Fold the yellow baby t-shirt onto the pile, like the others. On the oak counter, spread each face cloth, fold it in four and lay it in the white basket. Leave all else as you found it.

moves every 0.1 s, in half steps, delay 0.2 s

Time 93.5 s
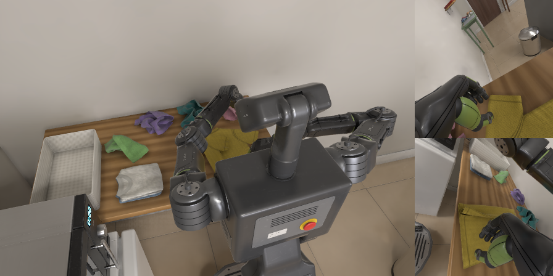C545 R540724437500600500403500526023t515528625i521566625m504566625r488567622l472568609e640676441 L540728498500600500406500466027t515474624i521432626m504432626r487431622l472429609e479682427

R513516500500496500500 L504510493e499494502
R511516499500496500500 L502508494e500498500
R509516499 L502510494e504500499
R509516499501498498500 L502510494e504496501
R509518499 L504510493
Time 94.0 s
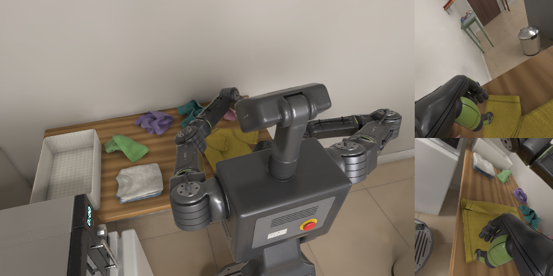C545 R543728438499600500403499523023t515528625i521566625m504566625r488567622l472568609e643677438 L541731497500600500406500466027t515474624i521432626m504432626r487431622l472429609e478682428

R507518498 L502508494
R508518496 L504508493e504500499
R505512497 L502506494e504496501
hold
R499500497
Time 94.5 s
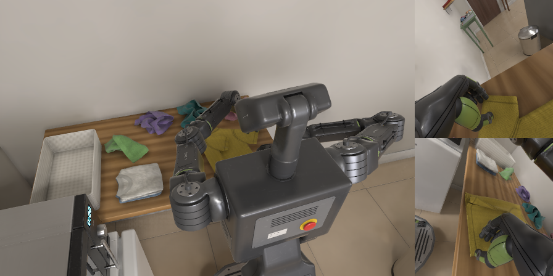C545 R546733438500600500403500522023t515528625i521566625m504566625r488567622l472568609e645677436 L542734497500600500406500466027t515474624i521432626m504432626r487431622l472429609e478682427

hold
hold
R499502497 L499502496
R499506497 L499506496
R497508497 L499508496e503496499
R497506497 L499508496e502492501
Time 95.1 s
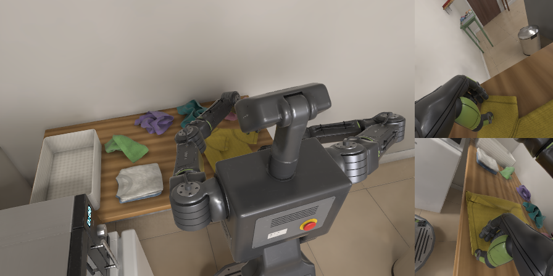C545 R546735438500600500403500522023t515528625i521566625m504566625r488567622l472568609e645678435 L542735497500600500406500465027t515474624i521432626m504432626r487431622l472429609e478682428

hold
R499502497i500501500 Lm500499500
Li500499500
hold
Rt500506499i500496500m500496500r500495500l500495500 Lt500495500i500505500m500505500r500506500l500505500
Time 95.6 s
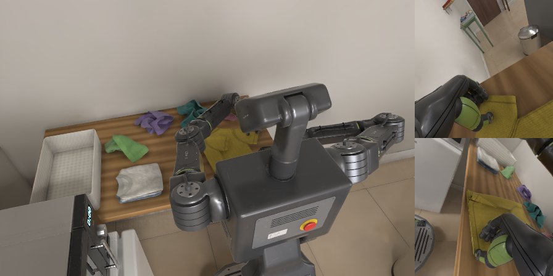C545 R546736438500600500403500522023t515528625i521565625m504566625r488567622l472568609e645678435 L543736496500600500406500465027t515474624i521433625m504432625r487431622l472429609e478681428

R494502498 L494504494
R492502499t500505500i500496500m500495500r500495500l500495500 L490504492t500495500i500505500m500505500r500506500l500506500
R492502499t500503500i500496500m500496500r500495500l500495500 L487504494t500495500i500506500m500505500r500506500l500506500
R492502499t500503500i500497500m500496500r500495500l500495500 L487504494m500505500r500506500l500506500
R492502499t500504500i500497501m500496501r500495500l500495500 L487504494t500496500i500506500m500505500r500506500l501506500
R492502499t500504500i500497501m500496501r500495500l501494500 L487504494t500496500i500506500m500505500r500506500l501506500
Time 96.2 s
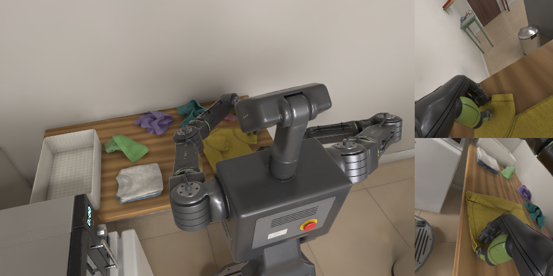C545 R544736439500600500403500522010t515533624i521559625m504559625r487560622l472561609e644679436 L541736496500600500406500466013t515468624i521439626m504439625r487440622l472438609e477681428

Rt500504500i500497500m500496500r500495500l501494500 L487504494t500496500i500506500m500505500r500506500l500506500
R496502499t500505500i500496500m500496500r500495500l500494500 L489504494t500496500i500507500m500505500r500506499l500506500
Rt500505500i500496500m500496500r500495500l500495500 L491504495t500496500i500507499m500506500r500506499l500506500
Rt500506500m500496500r500495500l500496500 Lt500495500i500507498m500506500l500505500
Rt500502499i500495499m500496500r500496500 Lt500494500m500506500
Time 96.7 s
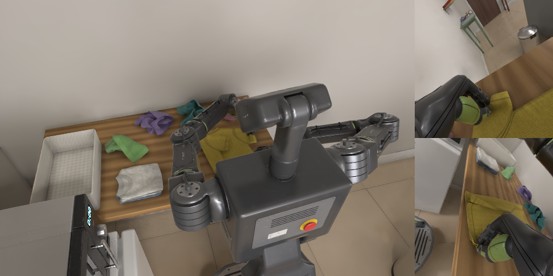C545 R543736439500600500403500522000t515538625i521553625m504553625r487553622l472553609e642680438 L540736495500600500406500466001t515462624i521447626m504446626r487449622l472446610e474681427

Rt501510497m500499500 Li500502499
Rt503525490i499487495m500496497 Lt502483494i499509497m501505497
Rt505537482i498481491m501493495 Lt504469486i498516493m501509495
Rt506539479i498478489m501492495 Lt506460478i497522489m501512493
Rt506532481
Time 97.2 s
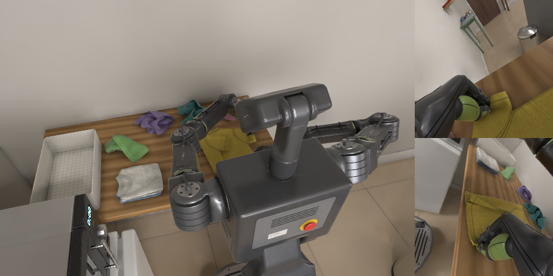C545 R543736439500600500403500522000t514540625i521552626m504548624r487547622l472549609e642680438 L540736495500600500406500466000t514461626i522450625m504451627r487453621l472451610e474681427

hold
hold
R499494497500494500500i498480490 L496494494500500500500
R499484497500490500500 L494482494e489484503
R497480497500490500500 L491474495e486476504
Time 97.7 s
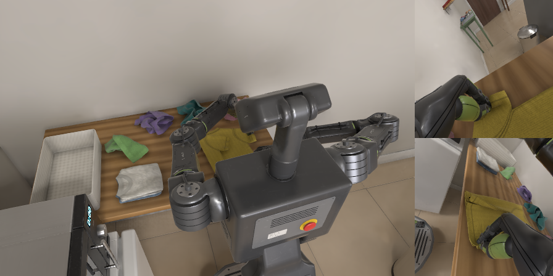C545 R543736439500600500402500522000t514548622i521550625m505550625r487547622l472549609e642680438 L539736495500600500406500466000t515458625i521452625m506450627r487453621l472451610e474681427

R496480494500488500500 L492470493e488478505
R496484494501486498500 L490472492
R495486496499484496500 L488474492501500498500
R495488496500482494500 L485476493501500496500
R493488496500480494500t505524487i498484492m499492496r500504500l500503500 L483478493502500494500
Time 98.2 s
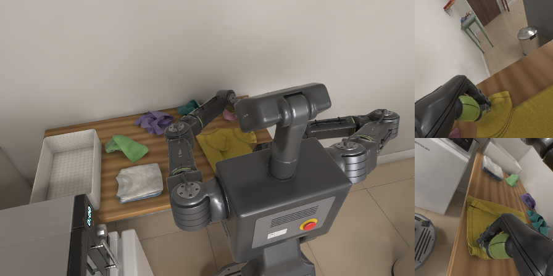C545 R542732438501600500400501510000t514548622i521551626m505550625r487547622l472549609e642677439 L537730494500600500406500466000t515458624i521452625m507450627r487453621l472451610e469677428

R491490495500482494500l500504500 L480478491502500494500
R491492495500482494500t504520490i498486494m500493497 L478480491502500494500
R491492495500482494500t503513493i498491496m500496498r500501500 L478480489502500494500
R493494496500484494500t502506497i498495498m500498499 L478482489
R496496494501490498500t501500499i499498499m500499500 L485488493501500498500
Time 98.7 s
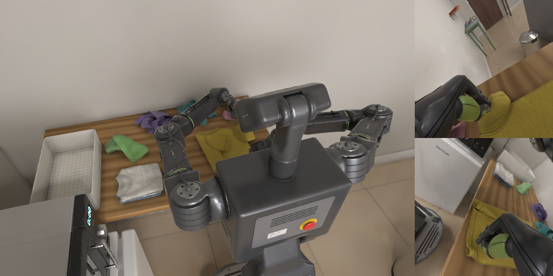C545 R541729438507600500401507492000t514549622i523550625m504550625r487551622l472553609e637676444 L532725493505600502406505466000t515458624i521452625m507450627r487453621l472451610e462676426

R497498495500496500500t500497500i500499500m500501501
hold
hold
hold
R498498499
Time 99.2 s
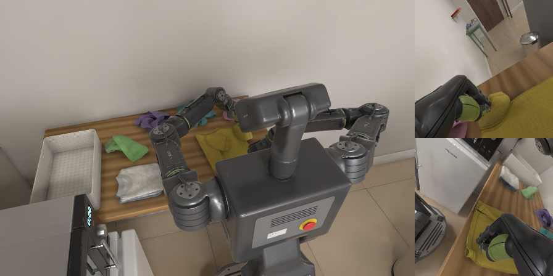C545 R540729437508600501401508486000t513544622i523551626m503550626r487551622l472553609e635675445 L530723492506600502406507466000t515458624i521452625m507450627r487453621l472451610e458676425

hold
hold
R503498497500504500500t500494501i501505501m500505501r500505500l499505500
R507498498501506503500t500483501i501515502m499511501r500511500l499511501
R508500501501506504500t500477501i501520502m499522502r500520500l500519500
R508500501501508504500i499517500m501516499
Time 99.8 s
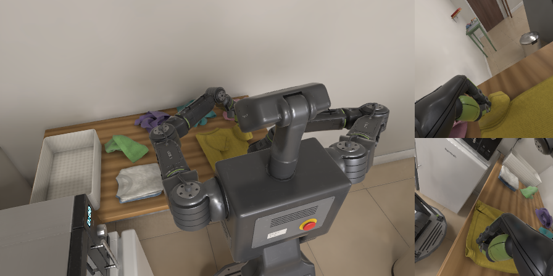C545 R541729438508600501401508487000t513543622i523551626m503552626r487552622l472554609e635675445 L530723492506600502406507466000t515458624i521452625m507450627r487453621l472451610e458676425

R507498498501508504500t501490500i498511499m501511499r500510500l501510499
R506498500499508504500t501497500i498504498r500504500l501505499
R506500500499508504500m500501500
R506500500501508503500l500501500
R506500500501506504500t501501501i499499500m501499499
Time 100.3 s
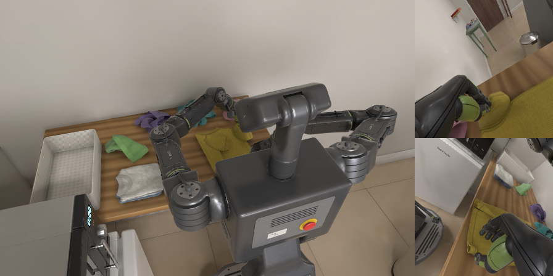C545 R543729438504600500400504494038t514520623i522573626m503573626r487572622l472574609e640675441 L530723492506600502406507466000t515458624i521452625m507450627r487453621l472451610e458676425

R506500500501506504500
R506502500499506502500
R505504497499506502500
R505512497
R504518499
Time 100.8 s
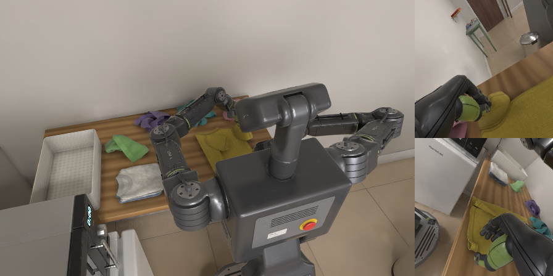C545 R545730439501600500400501500036t515521624i521572626m504572625r487573622l472575609e644675438 L530723492506600502406507466000t515458624i521452625m507450627r487453621l472451610e458676425

R503512499
hold
hold
R499498497
hold
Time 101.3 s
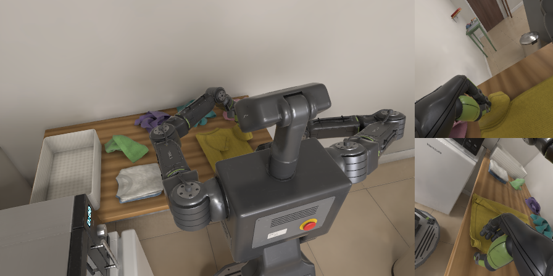C545 R546733439500600500400500502036t515521624i521572626m504572625r487573622l472575609e645676436 L530723492506600502406507466000t515458624i521452625m507450627r487453621l472451610e458676425

R499502497
R499508497
R499510497
R499508497
R499508497
R499508497
R499506497
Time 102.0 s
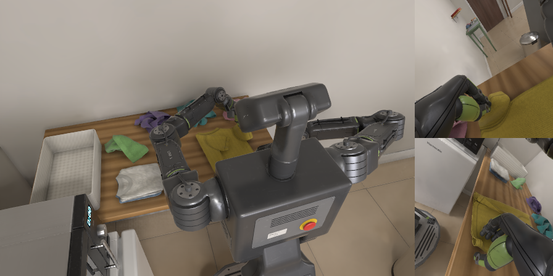C545 R546735439500600500400500502036t515521624i521572626m504572625r487573622l472575609e645676436 L530723492506600502406507466000t515458624i521452625m507450627r487453621l472451610e458676425

Ri500501500
Rm500501501
Rm500502501
Rt500505500i500495500m500496501r500495500l500495500
R494504498
R492504498t500505500i500495500m500495500r500495500l500495500
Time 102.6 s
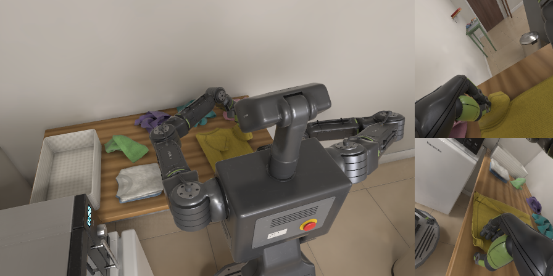C545 R546736439499600500400499502035t515521624i521571625m504571625r487573622l472575609e645677436 L530723492506600502406507466000t515458624i521452625m507450627r487453621l472451610e458676425

R492504498t500505500i500495500m500495500r500494500l500495500
R492504498t500504500i500495500m500496500r500495500l500495500
R494504498t500505500i500496500m500496500r500494500l500495500
R494504498t500504500i500496500m500496501r500494500l501495500
R494504498t500505500i500496500m500496501r500494500l501495500
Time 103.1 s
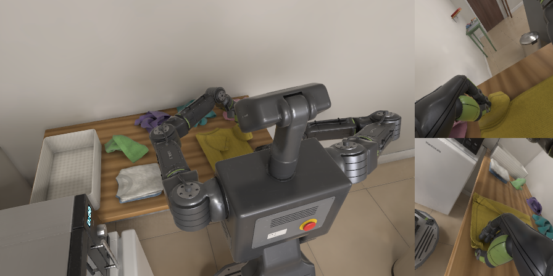C545 R544736439499600500400499502018t515529624i521562625m504563625r487564622l472566609e643678438 L530723492506600502406507466000t515458624i521452625m507450627r487453621l472451610e458676425

R494504498t500505500i500496501m500496501r500494500l500495500
R494504498t500505500i500497501m500496501r500494500l500495500
R494504498t500505500i500496501m500496501r500494500l500495500
R494504498t500505500i501495500m500495500r500494500l500495500
Rt500506500i501495500m500495500r500494500l500495500
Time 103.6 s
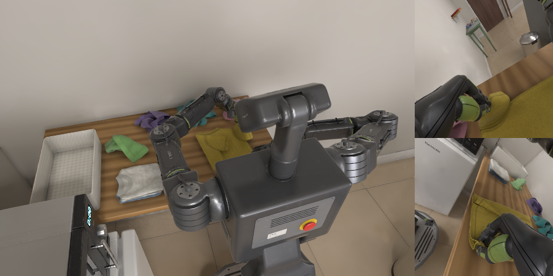C545 R542736439499600500400499502004t515536625i520555625m504555625r487554622l472558609e641679439 L530723492506600502406507466000t515458624i521452625m507450627r487453621l472451610e458676425

Rt500508499i500495499m500495500l500495500
Rt500504499m500495500l500495500
Rt501512496i499494498m500498499
R501506498t502521493i499490496m500497498
Rt503528490i499487495m500495497
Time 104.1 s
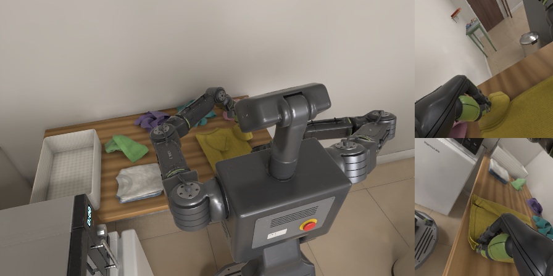C545 R541736439500600500400500502000t515536626i521551626m504549626r487547622l472550609e641679440 L530723492506600502406507466000t515458624i521452625m507450627r487453621l472451610e458676425

hold
hold
hold
Rt502526490
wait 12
R501496498500496500500
R499488496500494500500
R497482497500492500500m501494497e498484508
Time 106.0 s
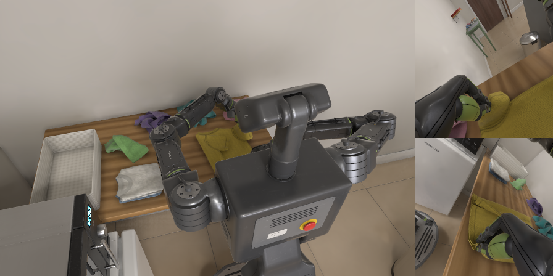C545 R541736439500600500400500502000t515539626i524550626m503549625r487547622l472549609e640679440 L530723492506600502406507466000t515458624i521452625m507450627r487453621l472451610e458676425

R495480496501490498500
R493482496502486494500
R492482493501482490500
R489484494501480490500
R487486494501480490500
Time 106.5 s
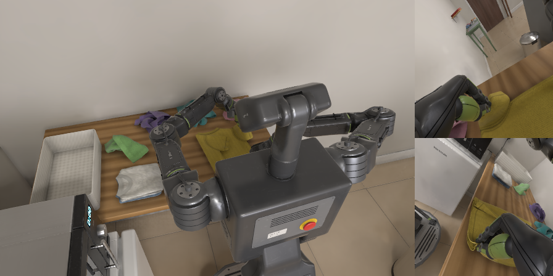C545 R541732439502600500400502493000t515539626i524550626m503550625r487547622l472549609e639676442 L530723492506600502406507466000t515458624i521452625m507450627r487453621l472451610e458676425

R492490493500488494500
R497496497501496498500
R499498497
hold
hold
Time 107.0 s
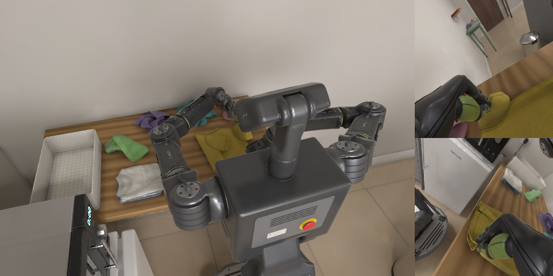C545 R539730438508600501402508480000t515539626i524550626m503550625r487547622l472549609e633675447 L530723492506600502406507466000t515458624i521452625m507450627r487453621l472451610e458676425

hold
R495496496502496494500 L486492491503500497500
R493494496503492490500 L473484487504500493500
R489494494504492489500 L464482486502500492500
R490494492504492489500 L467484485502500492500
